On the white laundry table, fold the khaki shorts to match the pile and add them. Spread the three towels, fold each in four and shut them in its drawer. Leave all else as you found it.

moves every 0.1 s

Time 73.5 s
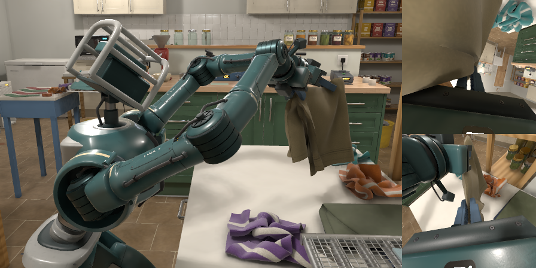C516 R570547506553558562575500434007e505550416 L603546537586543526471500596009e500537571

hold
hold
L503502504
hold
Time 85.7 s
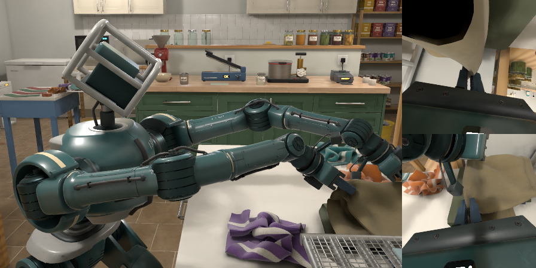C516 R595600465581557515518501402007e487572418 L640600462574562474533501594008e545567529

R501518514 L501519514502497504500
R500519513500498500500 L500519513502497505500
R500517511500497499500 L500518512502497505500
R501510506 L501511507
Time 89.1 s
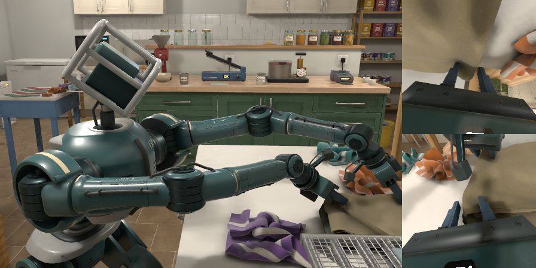C516 R596616485576556532539500408043e490584428 L641617484560579486522500597043e546573534

R497493504500498500500 L497493507
R496491503500498500504 L496491507500501500504
R495489501500500500500 L496489506500501499500
R494487499500503501504 L495487506500501499504
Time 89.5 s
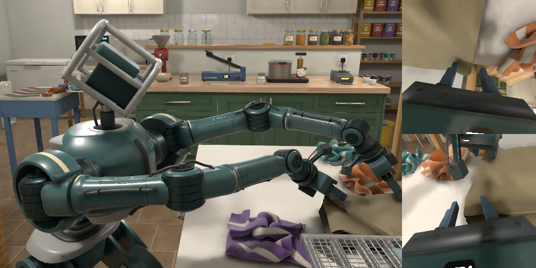C516 R595612486576556534541500409050e490581427 L639613487561578486523500597051e545570539

R492486497500504501500 L493485506499502499500
R490484496500504501504 L492483505499502498504
R489481495499504501500e494478491 L491481504500502498500
R487479493499504501504 L490478505500502499503
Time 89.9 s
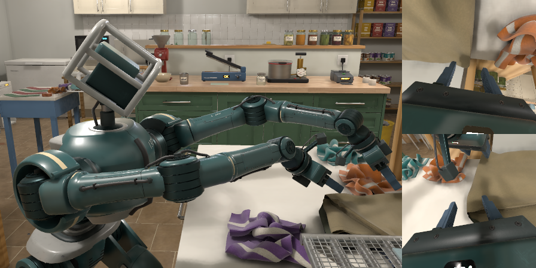C516 R591606485576557530536500407058e488573424 L636606489562577484526500597059e544566546

R485477492500503501500 L489476505499502499500
R484475491500503501503 L488474504499502498504
R483472490500504501500 L487472504
R482473490500503501500 L487473503500501499500e492487510
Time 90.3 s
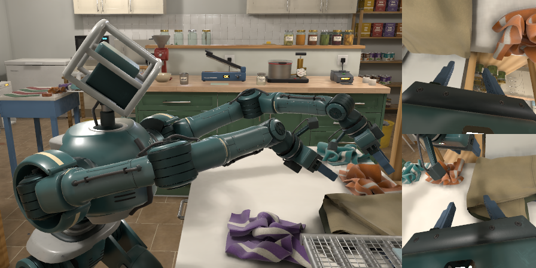C516 R583593481578558525530500405065e484564417 L630593491563575481529500596066e541562552

R489483494 L492483502500501499500
hold
R501501500
R500501499500501500500
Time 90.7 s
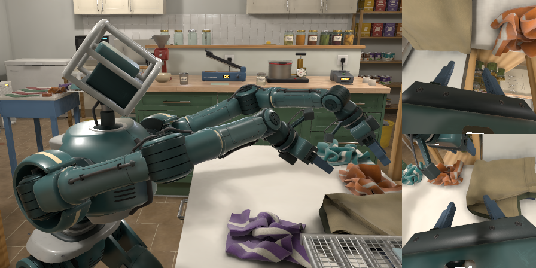C516 R580589479577559524530500404065e483561415 L628589492564574480529500596066e539560554

hold
hold
R485501497499504503500 L490501499501500503500
R468502493499507506496 L479501498502501505496
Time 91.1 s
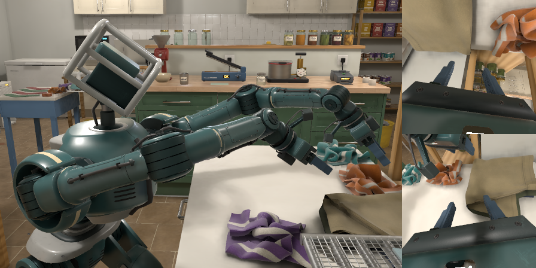C516 R578589478577560521526500404065e482559414 L627590491562576481529500596066e539559554

R463500492499509507500 L475500497502501506500
R465502493499509508495 L476502496502500506500
R466503494499509508500 L476503495502500506500
R466502494499509508500 L475502494502500506496
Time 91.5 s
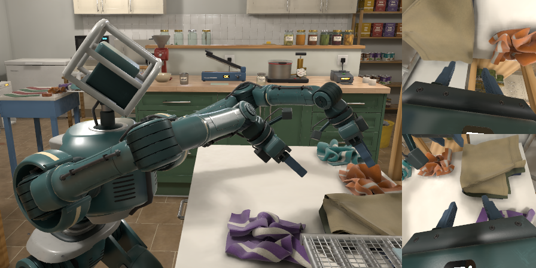C516 R564590476573567512515501401059e477552410 L617590490557581483530499595062e538558556

R468502495499509508500 L474502494502501507500e496493501
R470503496499509508496 L474503493502501507500
R473503498499509508500 L474503493502500506500
R476502498499509507500 L474504492502500506496
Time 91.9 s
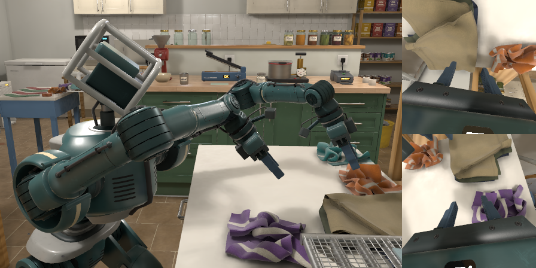C516 R550591474566575502501501400055e473547410 L606591487549586485531500595058e536555557

R477504500499508507500 L474505492502500507500
R478505501500507507497e496492504 L474505491502500507500
R479507501501506506500e496494502 L473507490502500508500
R480509501501505506500e498497501 L472509489502500508497
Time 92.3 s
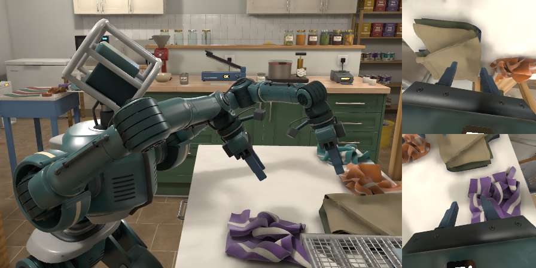C516 R538593474557582494488501401052e472544411 L592594483538592487531500595054e536554555

R481511502501505506500 L472511487502500507500
R482512502501506506497 L472513486502500507500
R482514503501506506500 L472515486503500508500e501497488
R484515503501505507500 L472516484503500508497e501496487
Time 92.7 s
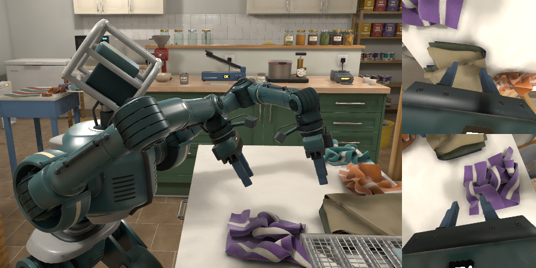C516 R531598475549586491481501402049e472544412 L581598478529595490531500595051e537553551

R485516503501505507500 L471516483502500507500e503499487
R486518504501506506497 L471518483502500507500e504501485
R488519505501506506500 L471519482502500508500e503501484
R490517505501505505500 L472517483502500507500
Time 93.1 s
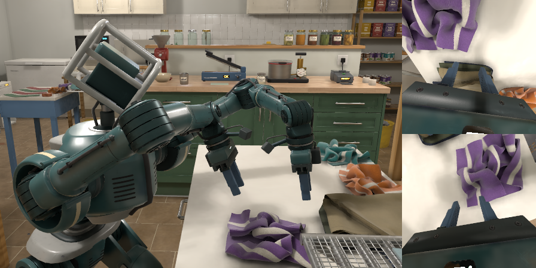C516 R525605476540591489472500404046e474546415 L569606470519598494531500595048e538553544

R495510504501503503500 L483511490
L495503497500500502500
L499500499500501501500
hold
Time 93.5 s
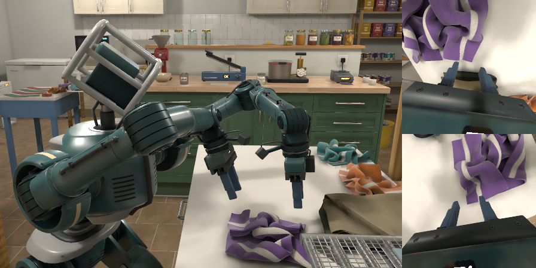C516 R523609478536593488469500405046e475547416 L562610466513599495531500595048e539553542

R500502500 L500502500500500500497
R500513499500501500500 L501513501500501500500
R500525499 L501524500500503500500
R500528499500501500500 L500528500500504500500
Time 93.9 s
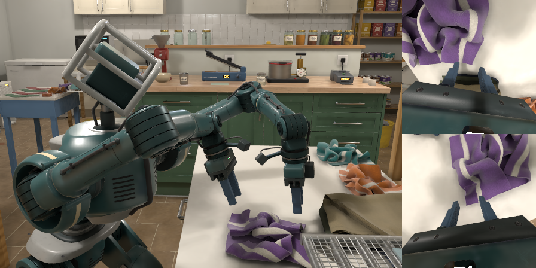C516 R523615477536593488468500405046e477549416 L563615466513599495533500594045e540556542

R499525499500502500497 L500525500500504500500e504508501
R499519499 L500520500500504500500e502505500
R500516500500501500500 L500516500500503500500
R500512500 L500512500499502500500
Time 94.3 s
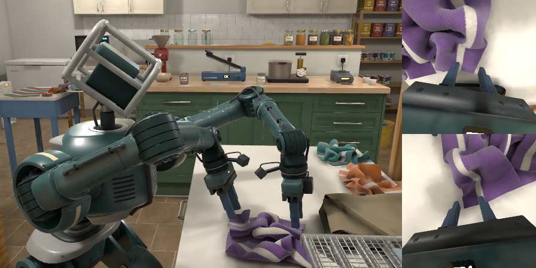C516 R523623477535593487466500406043e479552417 L563624466513599495538500592045e541559542

R500508499499500500500 L500508501
R500506500498500500500 L500507501498500500500
R500506500 L500507500
R500505500499500500500 L500507501499500500497
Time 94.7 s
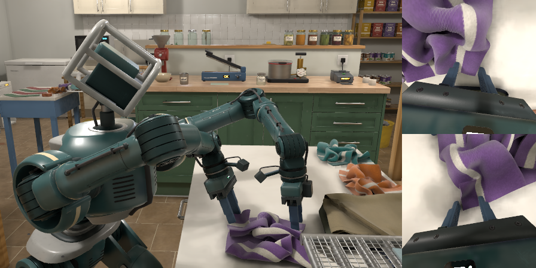C516 R523627477535592485466498406043e480553418 L563627466513599491539503592045e542561543

R500504500499500500500 L500507501500500500496
L500507501500500501490
R500504500500500501500 L500507502501500501503
L501507502502500500500
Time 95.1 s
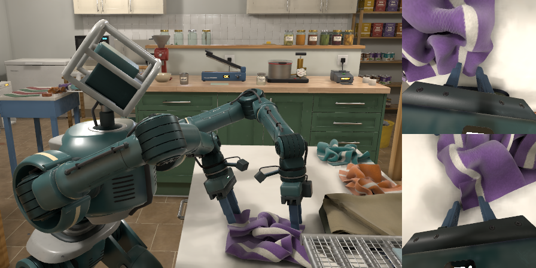C516 R523627477536592484466497406043e480553419 L563627466513599489539505592038e542561544

hold
L500506500
hold
hold
R500504500501500500494 L500506500502500500494
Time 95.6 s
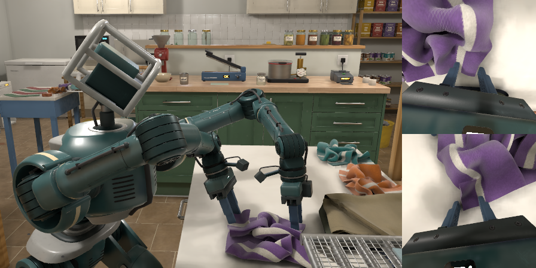C516 R523627477535592483466496406043e480553419 L563627466513599490539504592044e542561544

R500504499501500500488 L499506500502500500490
L500506500502500500490
R500504500502500501493 L501506501502500500490
L501507501503500500500
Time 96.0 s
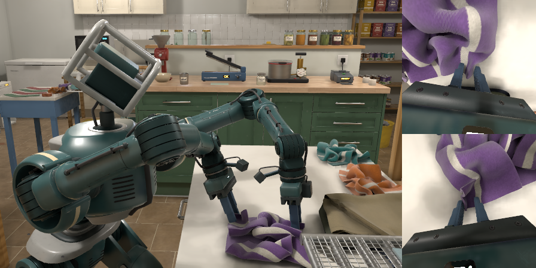C516 R522627476535592484465497406025e480553418 L562627465513599490540504592024e542561544

R500504500502500500493 L501507502503500500494
L501507502
R500505500501500501493 L501507502503500500493
R500505500501500501500
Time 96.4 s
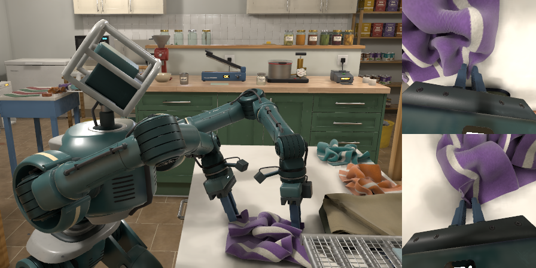C516 R522627476536592485465498406015e480553418 L562627465513599491540503592013e542561543

R500505499501500501493 L501507502503500500495
L500507502
R499506498501500501495 L500506500
R499507498501500501495 L500506500502500500500
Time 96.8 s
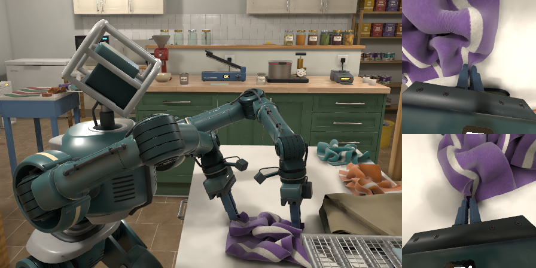C516 R522626476536592486465500406005e479553417 L562627465513599493540502592007e542561542

hold
hold
R499500497499498503500 L501498500500498501500
R498492497497497504500 L502491501498496502500
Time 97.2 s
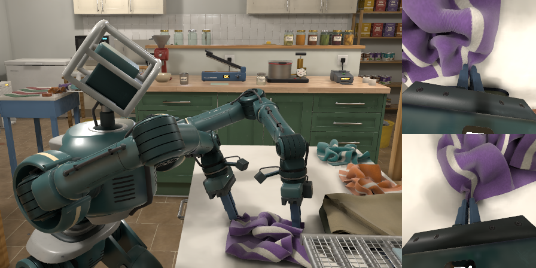C516 R522625476534593486467498406005e479553416 L562626465512599493538502593007e542561542

R499486498496497504500 L503484501496495503500
R499482499496497503490 L503480502496495502500e497493508
R499481498496497503500 L503480502496496502500e496492507
R499480498496497503500 L503481502496496502500
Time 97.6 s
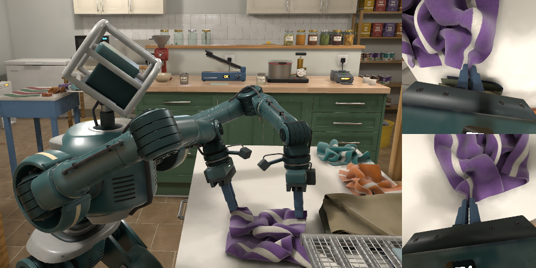C516 R521617475531593482472491405005e478550417 L564618466509599487531509595006e541559545

R499481498496497503500 L502480502496495503495
R500480498496498503500 L502479502496495503500
R500480497496497503500 L503479503496495502500
R500479497496496503500 L503479503496495502500
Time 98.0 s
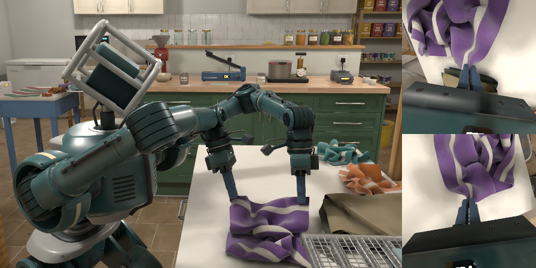C516 R521608474527594478477484404004e476547418 L565609467507598482524516596004e540557549

R500478496493494502500 L503478502493493501500
R501478495491491500500 L504477502491490500500e494495515
R502476494490489499500 L504476503490489500500e493494516
R502476492490489500500 L504477503490489500500
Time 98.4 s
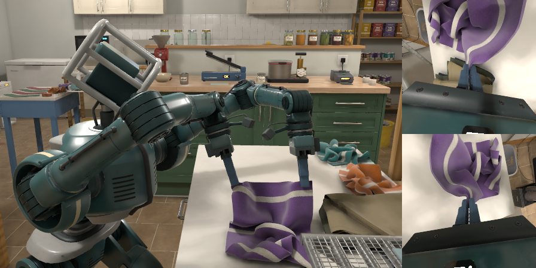C516 R522598471531590470490471405004e473542420 L566598468510595470510529595004e537555555

R503476491490489500500 L504477503490489500500
R503475490490489500500 L504475504490489499500
R503474489490489499500 L504474504490489499500
R504474488490489499500 L505474504490489500500
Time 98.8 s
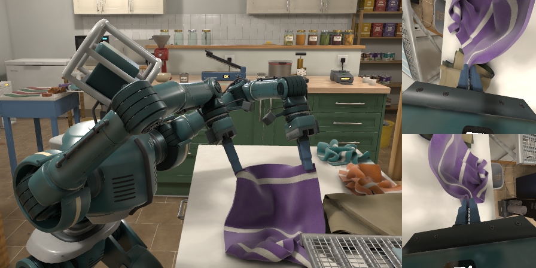C516 R523588467536586463504459409004e470538421 L568588470516590459496542591004e535555561

R505474487490489500500 L505474504490489500500e492496512
R505473487490490500500 L505473505490489499500
R505472486489490499500 L504472506490489499500
R505472485489489499500 L505472506490489500500
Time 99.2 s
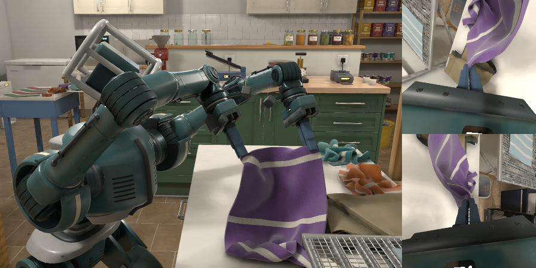C516 R525574461544578456519444420004e465534420 L570575473526582449481556580004e531554567

R506472484490489500500 L505472506490489500500
R506471483490489500500 L505470506490489499500
R506470482490489499500 L505470507490489499500e492495508
R506469482490489499500 L505470508490489500500e492494508
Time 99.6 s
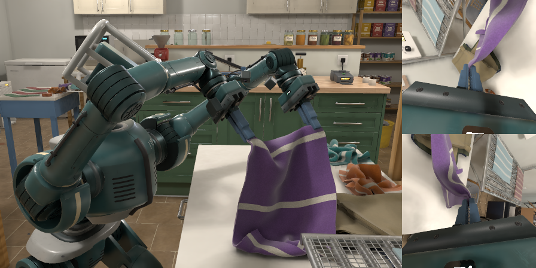C516 R527563454552572453530434432004e460530416 L572563475534574443470567568004e528553571

R507469482490489500500 L505469508490489500500e493495506
R506471483491490500500 L505471507491490499500
R503483490494494500500 L503482504494494499500
R501494497
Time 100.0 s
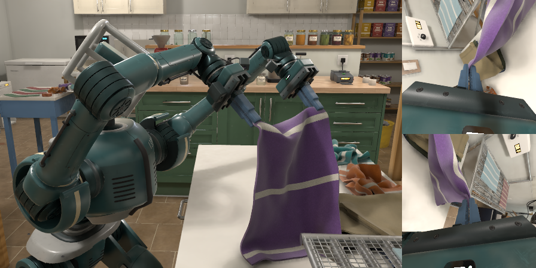C516 R529551447558566452538426445004e456528413 L574552478543567439462575555004e526552573

hold
hold
L500500500
hold
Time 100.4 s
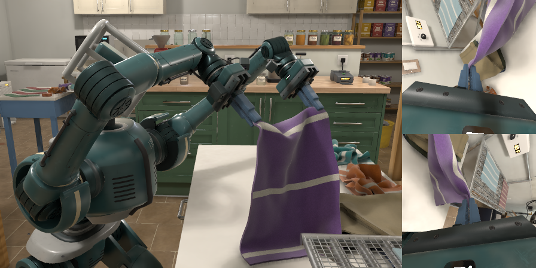C516 R530551447558565452538426445004e456528413 L574552478543566439462575555004e526552573

hold
hold
hold
hold
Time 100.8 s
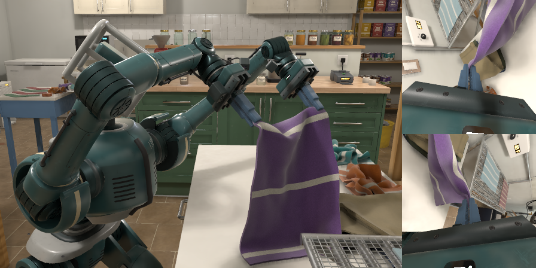C516 R530551447558566452538426445004e456528413 L574552478543567439462575555004e526552573

hold
hold
hold
hold
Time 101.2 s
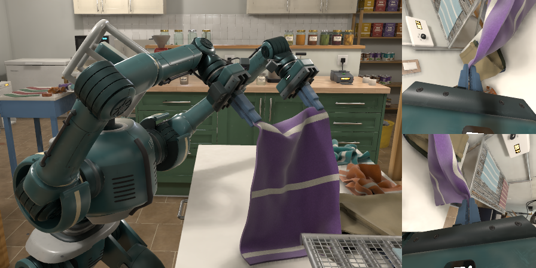C516 R530551447558566452538426445004e456528413 L574552478543567439462575555004e526552573

hold
hold
B498501502
B491507511
